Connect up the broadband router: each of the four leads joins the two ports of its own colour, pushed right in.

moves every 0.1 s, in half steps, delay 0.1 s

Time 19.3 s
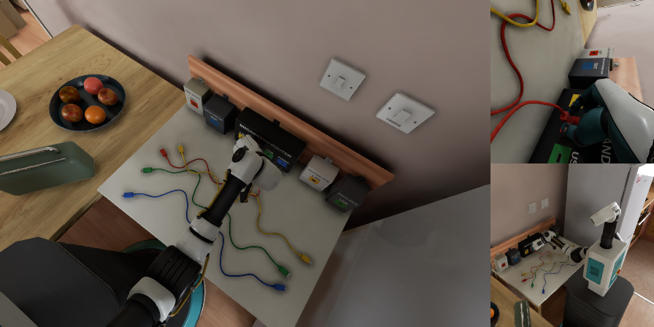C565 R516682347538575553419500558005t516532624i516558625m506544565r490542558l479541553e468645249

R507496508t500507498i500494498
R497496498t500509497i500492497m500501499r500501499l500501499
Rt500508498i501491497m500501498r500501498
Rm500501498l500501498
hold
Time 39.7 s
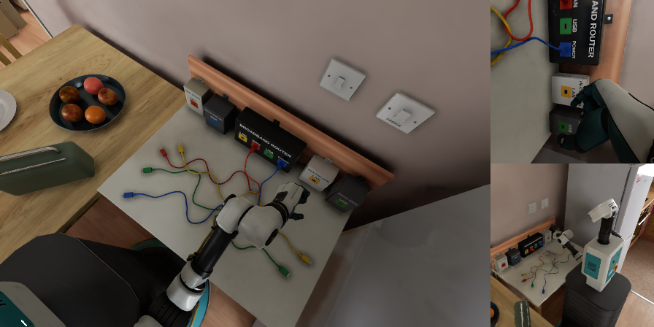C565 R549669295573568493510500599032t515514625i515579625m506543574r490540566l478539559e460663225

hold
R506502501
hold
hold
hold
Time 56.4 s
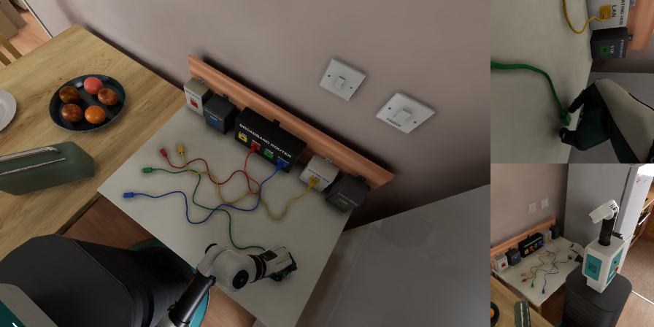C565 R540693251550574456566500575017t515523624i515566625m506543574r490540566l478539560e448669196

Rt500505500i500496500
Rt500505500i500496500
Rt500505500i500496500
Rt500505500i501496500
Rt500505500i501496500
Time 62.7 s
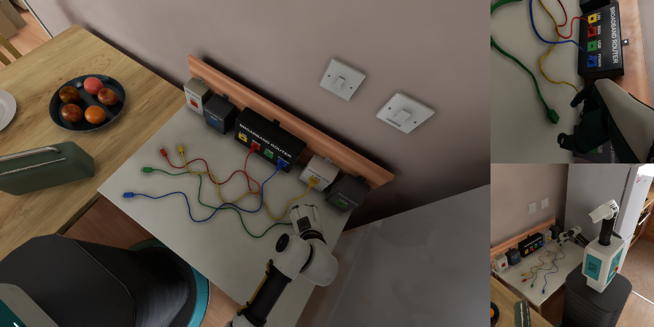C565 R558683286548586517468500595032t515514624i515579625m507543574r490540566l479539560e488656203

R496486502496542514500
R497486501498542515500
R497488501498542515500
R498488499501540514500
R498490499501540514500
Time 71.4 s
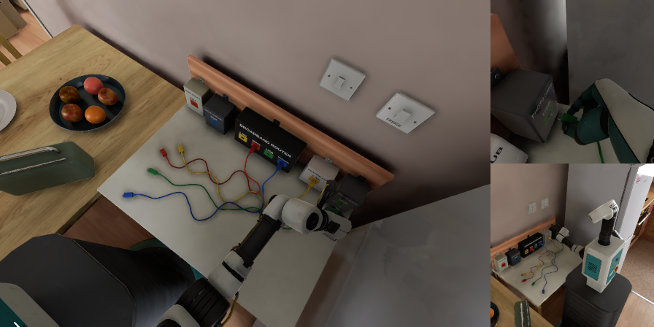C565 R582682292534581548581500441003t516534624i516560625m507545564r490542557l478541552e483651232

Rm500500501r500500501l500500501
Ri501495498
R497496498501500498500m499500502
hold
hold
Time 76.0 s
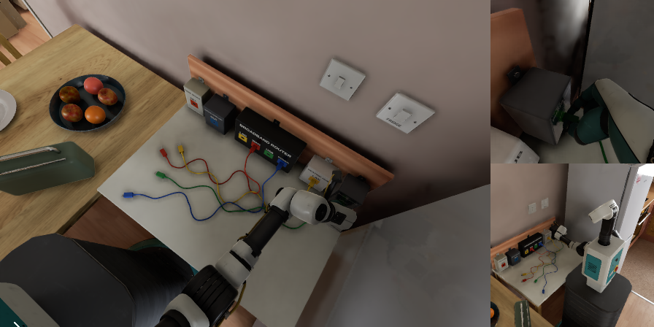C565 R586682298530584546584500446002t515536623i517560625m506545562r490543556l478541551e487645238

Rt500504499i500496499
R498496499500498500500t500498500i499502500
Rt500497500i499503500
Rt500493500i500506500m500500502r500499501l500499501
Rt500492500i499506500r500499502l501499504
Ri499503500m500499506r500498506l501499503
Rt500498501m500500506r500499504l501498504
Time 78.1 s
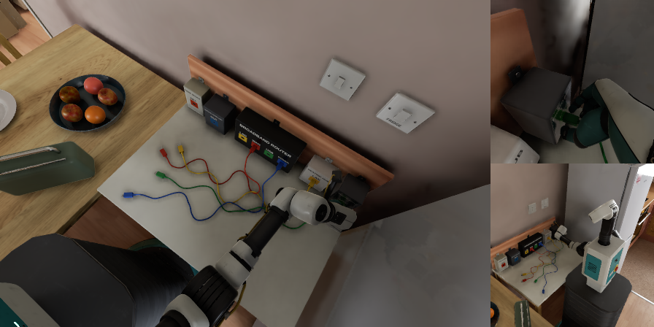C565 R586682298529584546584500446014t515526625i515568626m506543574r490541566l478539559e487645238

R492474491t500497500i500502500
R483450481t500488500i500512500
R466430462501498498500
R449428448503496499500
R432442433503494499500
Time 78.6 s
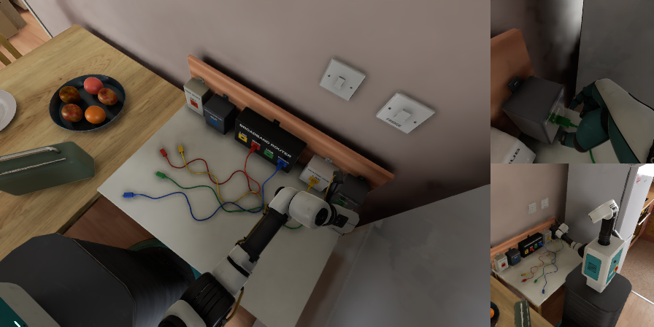C565 R581672292530583547585500447031t515515625i515579626m506543574r490541566l478539559e485651231

R421460424503494499500
R422482427501494498500
R429496438501494498500
R444504456
R460508470502498501500
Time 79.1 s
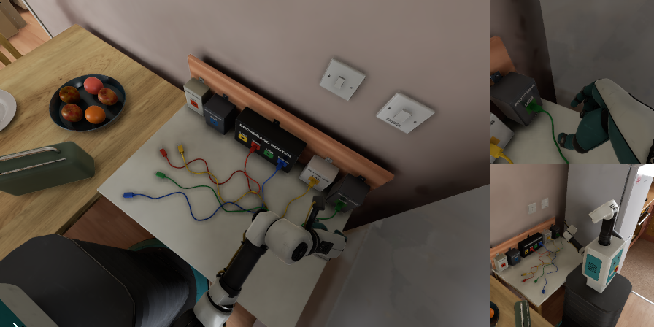C565 R564668277528582550587500451032t515514625i515579626m506543574r490541566l478539559e476661213

R476504482
hold
hold
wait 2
B500500501
B500500505
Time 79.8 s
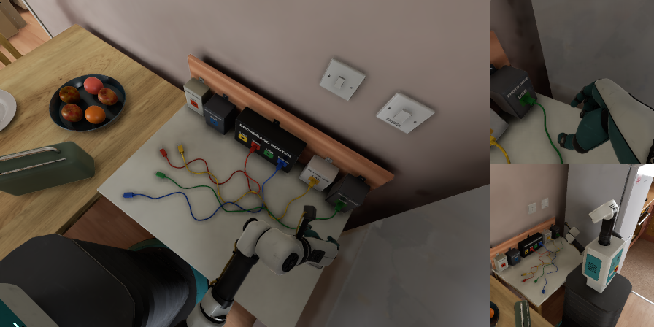C565 R562669274528582550587501451032t515514625i515579626m506543574r490541566l478539559e474662210

B499501513
B497501524
B495501535
R496496500 B493501545
B492502554
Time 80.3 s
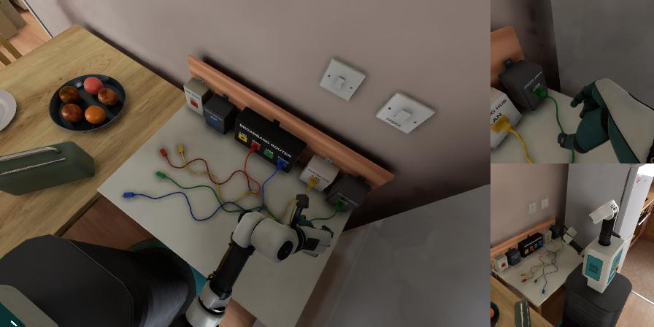C565 R556668286524582552591501458032t515514625i515580626m506543574r490541566l478539559e474662216

B491502563
B490502570
B489502576
B488503580
B488503582
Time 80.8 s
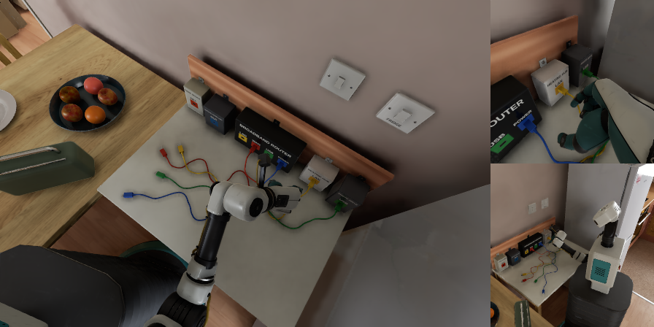C565 R536669313512582556598501478032t515514625i515580626m506543574r490541566l478539559e470662226

B487503585
B488502584
B488502582
B489502578
B489502574
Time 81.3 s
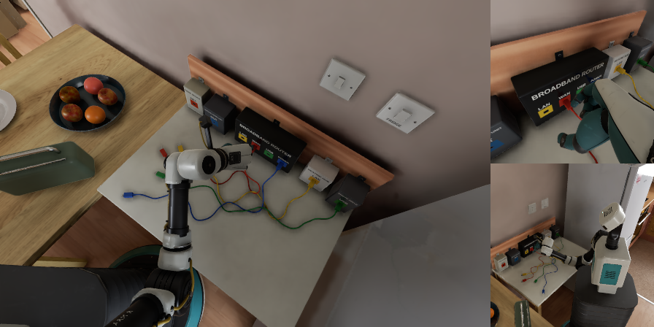C565 R495669345493582557599501511032t515514625i515580626m506543574r490541566l478539559e460662244

B490502568
B491502559
B493502551
B494501542
B495501532
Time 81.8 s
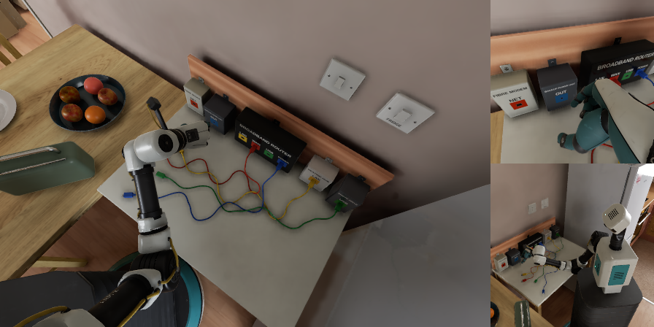C565 R462668359481582554595501532032t515514625i515580626m506543574r490541566l478539559e451662252

B497501520
B499501509
hold
hold
hold
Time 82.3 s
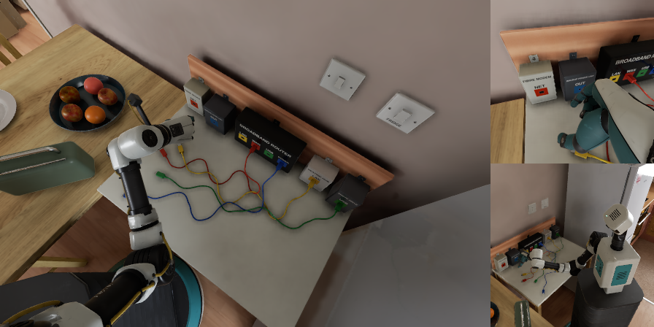C565 R455669361478582553593501537032t515514625i515580626m506543574r490541566l478539559e450662253

R498510487
R495526476
R492546463
R491552456
R492552458498500499500
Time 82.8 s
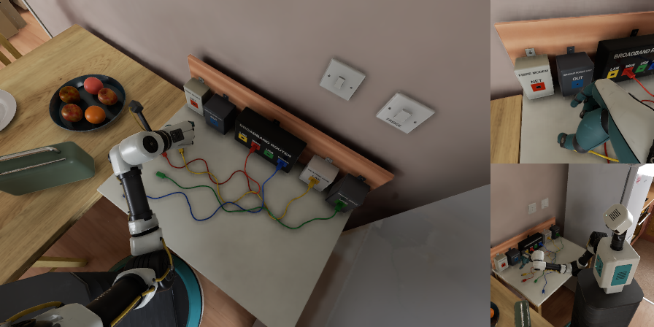C565 R454673358478582553593501537032t515514625i515580626m506543574r490541566l478539559e450664248

R492546465
R494536478499498497500
R496528486
R499514495
hold
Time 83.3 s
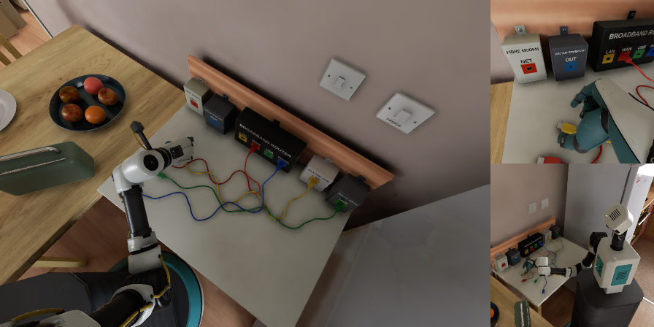C565 R453685351479582553593500538032t515514625i515580626m506543574r490541566l478539559e449667238

hold
hold
R498510499t500507500i500495500
R498524499502500501500
R498534499i500495500
R500530500t500506500i500494500
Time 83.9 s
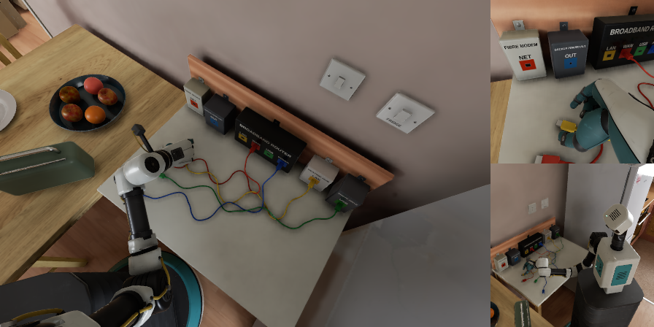C565 R453688351479582553593500538024t515520625i515575626m506543574r490541566l478539559e449667237

R500524500i500494500
R499516497t500505500i500494500
Rt500506500i500494500
Rt500506500i500494500
R498498499t500506500i500494500
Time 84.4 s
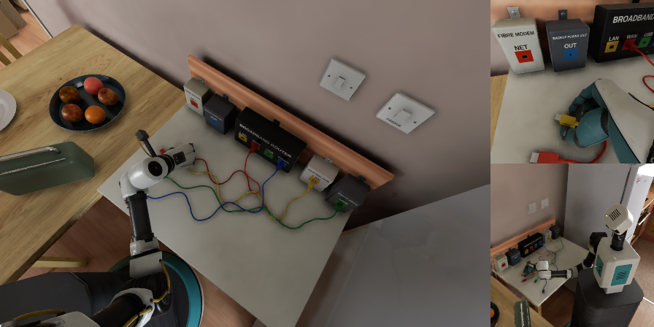C565 R453693351478582553593500538013t515527625i515567626m506543574r490541566l478539559e449667236

Rt499506500i500494500
Rt500507500i501494500
Rt500507499i501494500
Rt500505498i501496499
Rt500509497i501491497m500500499r500500499l501500499
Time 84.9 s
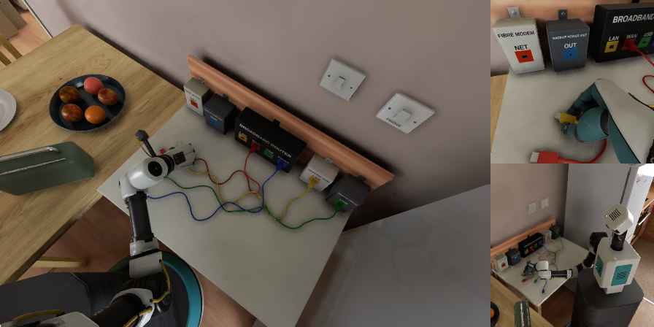C565 R453693351478582553593500538004t516533626i516561626m506543574r490541566l478539559e449667236

Rm500500497r500500497l501500497
Rt500507498i501493498
Rm500500497r500500497l501500497
Rm500500497r500500497l500500498
Rm500500497l500501498
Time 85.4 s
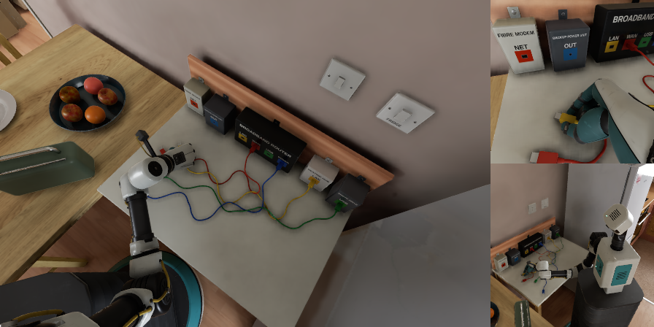C565 R453693351478582553593500538003t516533625i516560626m507544569r490541561l479539555e449667236

R500498500
Rm500500497r500501498l500501499
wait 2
R502472497500504500500
R507446492500508500500
R519422488502520501500
R533420480500534500500
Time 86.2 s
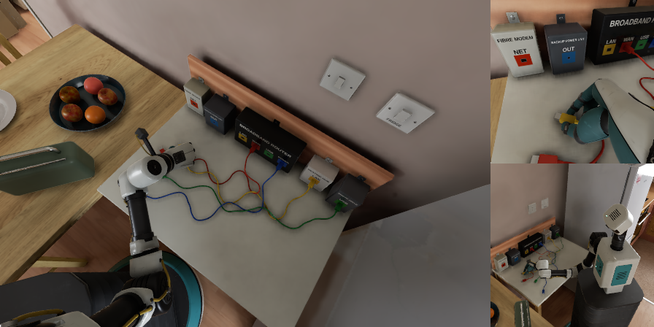C565 R454689350479582554593500536004t516533625i516560626m507544566r490541559l478540554e449667237

R547426474501542498500
R559440470501544498500t501509497i501492497l500501499
R572458472500544500500t501510497i501491497m500501499r500501498l500501498
R579470476500544500500t501511497i502489497m500501498
R583486484500544500500t501512497i502488496m500501498r500501498l500501498
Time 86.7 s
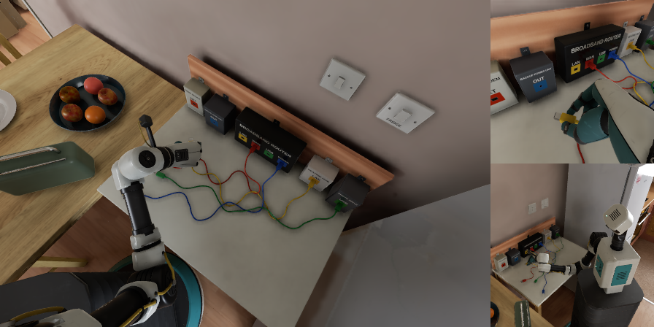C565 R469674344499581558600500502003t516534625i516560626m507544566r490542558l478541553e455665243

R585498489500544500500t500508498i501492497m500500498
R584510498500544500500t500507498i500493497m500499500l501500500
R579518507501544498500i500494498r500500501l501499501
R573524517501544498500m500500502
R568528523501542498500i501493498l500499501
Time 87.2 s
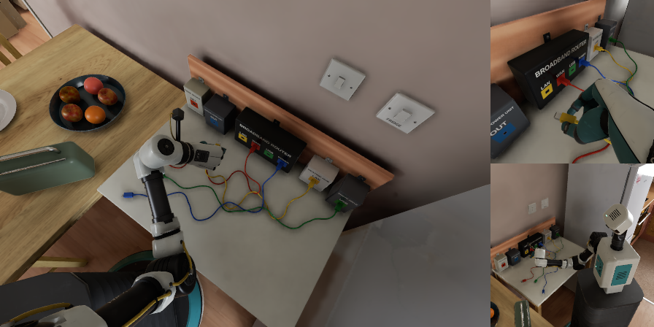C565 R488675343517581556595500470004t516533625i516560625m507544564r490543557l478541552e463661248

R554526527500538500500i501492498r500500501
R541522526500530500500
R527514525500520500500t501508497i502491497
R522510522500512500500t500507498i501492498m500500499r500500499l500501500
R512504511i501493498
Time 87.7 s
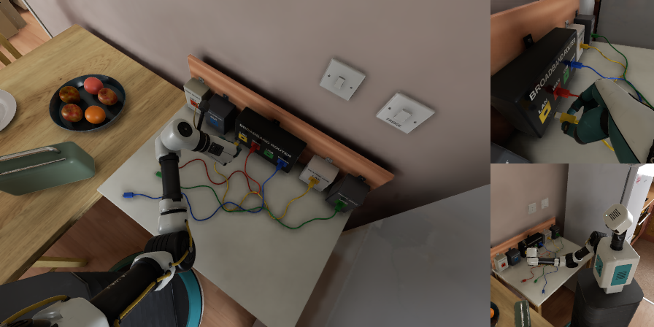C565 R501682350533581548582500443004t516533624i516560626m507545566r490542558l478540553e461655263

Rr499500500l501500500
R499496497m500500501
hold
hold
R498496499
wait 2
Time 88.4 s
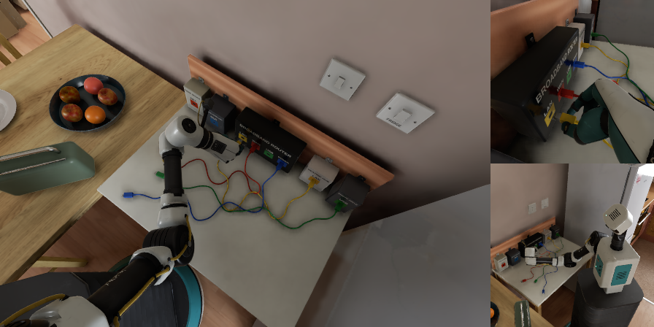C565 R503682351534581548582500442004t516533625i516560626m507545566r490542558l478541553e461654264

R499496502
R501496505
R505496507
R507496508
R507494508
R507494508
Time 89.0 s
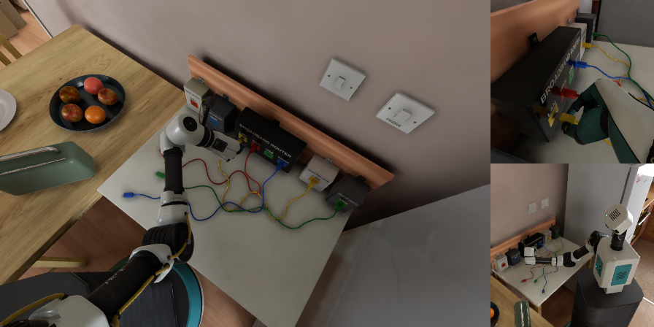C565 R504683353534581548582500442004t516533625i516560626m507545566r490542558l478541553e461653265

R504494509
R506496510t502507498
R499496497t503509498i501490497m500500499
Rt503510497i502488496m500500498r500500499l500501499
R496498495r500501498
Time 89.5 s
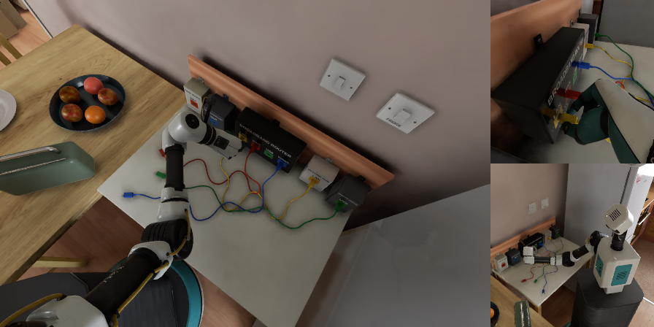C565 R505682354533581548582500442004t516534625i516560626m507545565r490542558l478541553e461653266

Rt501511497i502490497m500500498l500501499
Rl500500499
hold
hold
R497496501t501515495i502484494
R496496502t502517494i503482493
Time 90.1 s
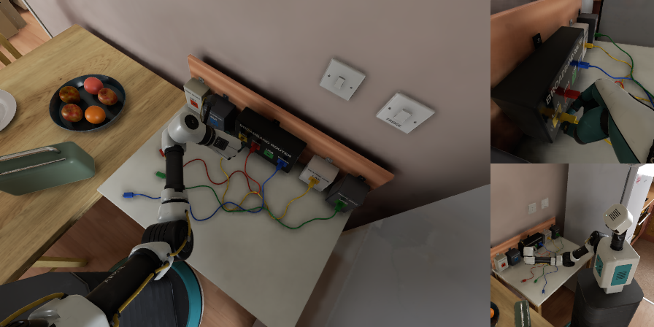C565 R504682354534581548582500442003t516534625i516560626m507545563r490543556l478542551e461653266

R496498507
R498498511t502518494i503481493
R502498517501498498500t502521492i503477490
R503496523t503525490i504473488
R504498525t504528488i506470485
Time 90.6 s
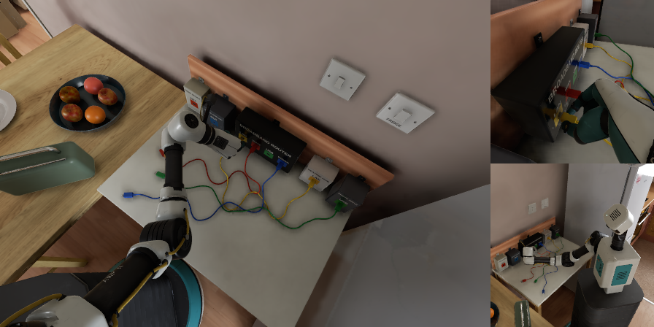C565 R504683355534581547581499442002t515535624i516560626m507545563r490543556l478542551e459651269

R505498528502498501500t505530486i506467482
R505498528t505534483i508464481
R502498524
R500500512t506532484
R499500497r500500499
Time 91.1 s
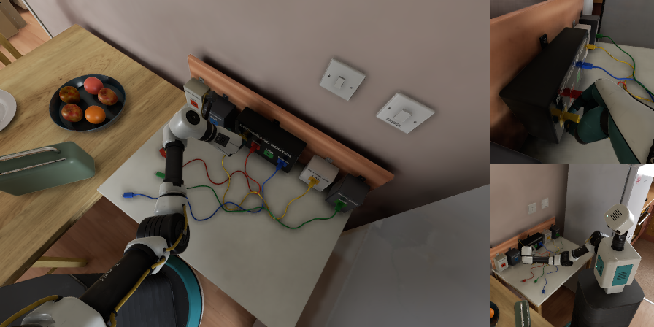C565 R505682357534582546581499441000t513539623i515563626m507545563r490543556l478542551e458650271

R500500493
hold
hold
hold
Rt502521492i504477491
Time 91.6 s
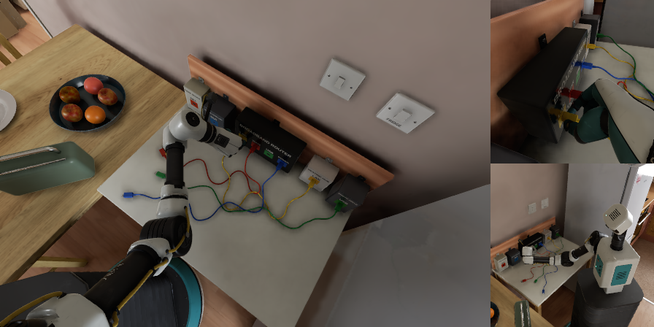C565 R505682356534581548582500442000t515538623i515562626m507545563r490543556l478541551e460651269

R497498501t500504499i501496499
Rt500499500i500502500
R498498499t500497500i500504500
Rt500491500i500507500m500500502r500499501l500499501
Rt501490500i500506499m500497504r500499502
Rt501493500i500502499m500498507r500498506l501498505
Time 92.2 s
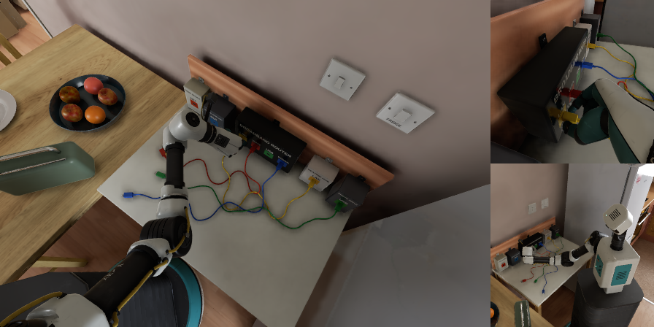C565 R505683356534581548582500443010t514531624i515568626m507544564r490542556l478541551e460651269

Ri500499499m499499507r500499504l501499504
Ri500498500m499501506l501498504
Rm500500502r500498503l501499503
Rm500501502r500498503
R499494497m500501502r500499503
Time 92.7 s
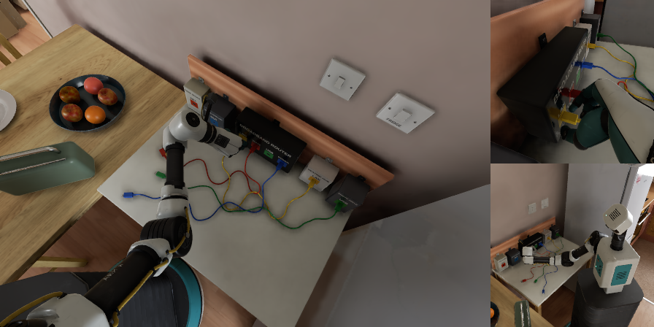C565 R505683356534581548582500443014t515526624i515568625m506542572r490540563l479538557e460651269

Rl500500501
Rr500501502
R499496497l500501501
hold
hold
R490474490500496500500t500488500i500511500
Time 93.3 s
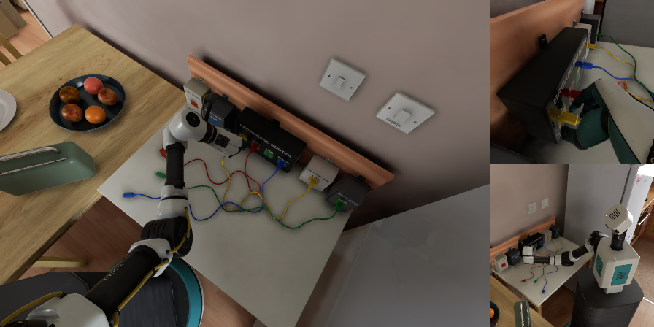C565 R505682356534581548582500443014t515526624i515568625m506543574r490540566l478539559e460651268

R479454481500490500500
R468444475500478500500
R463452472500466500500
R455460469500458500500
R449466468500456500500
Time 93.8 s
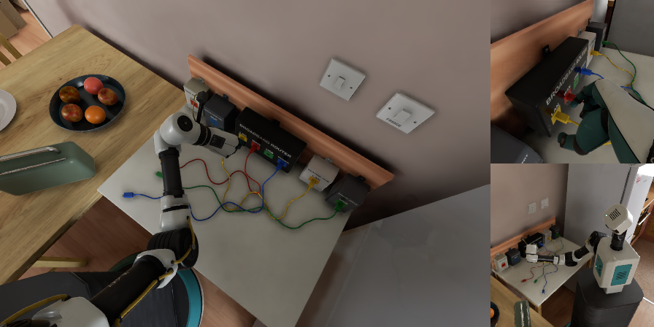C565 R499673352525581553590500457032t515515624i515579625m506544574r490540566l478539559e464654262

R443472467500456500500
R439476465501456498500
R435480465500454500500
R432484465500456500500
R428488465500456500500
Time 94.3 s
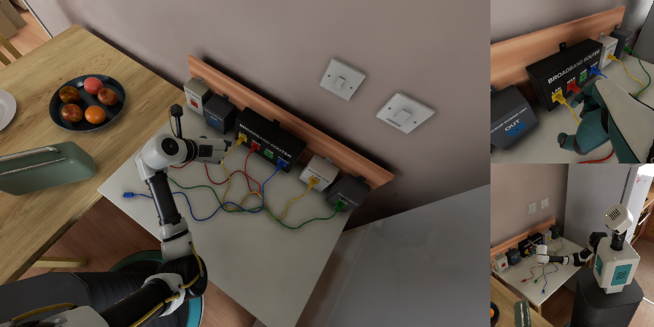C565 R484668344505581558600500492032t515514624i515579625m506544574r490540566l478539559e470659246

R426494464500456500500
R426498464500454500500
R427502467500454500500
R427508470502456501500
R429510471501456503500
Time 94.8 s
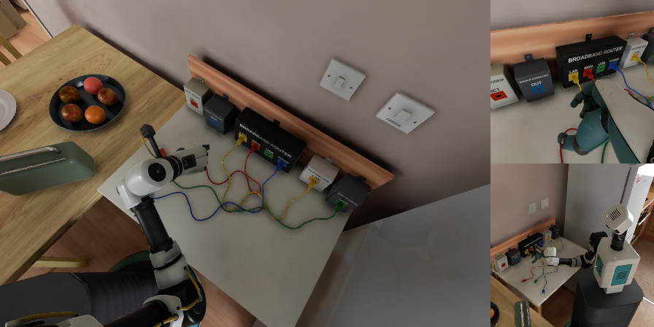C565 R465668336482581556595499532032t515514624i515579625m506544574r490540566l478539559e469663230

R431516472499456502500
R433518475500454500500
R439522478500456500500
R442524480500456500500
R447528483500456500500
